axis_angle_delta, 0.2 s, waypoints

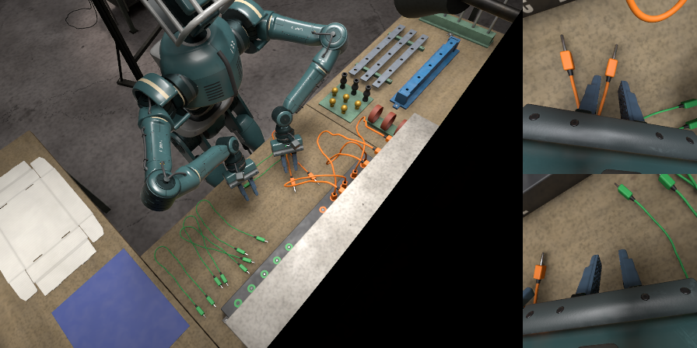R 352 -202 85, 47 -17 -87, -36 -93 -1, 27. L 395 -21 58, 38 -32 -87, -65 -76 0, 27. Base. Camera 778 -538 1134, -37 35 -86, 79 61 -9

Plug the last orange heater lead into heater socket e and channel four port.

right position: 0.0 0.0 0.0
left position: 0.8 -0.5 -0.6; rotation: -0.57 0.69 -0.45 0.6
base: 0.0 0.0 0.0
